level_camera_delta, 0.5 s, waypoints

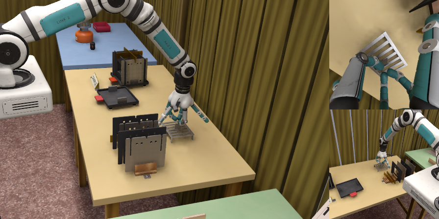R 109 754 1327, -2 100 6, -35 -7 93, 13, tips 0 -14 132, 113 -37 129, 8 12 133, -9 12 132, -113 -37 129. Base. Camera 1637, 3 47 88, 100 -7 0

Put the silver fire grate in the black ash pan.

R500528501501500500491t500505500i500500500m497496500r503496500l500500500 B500500500
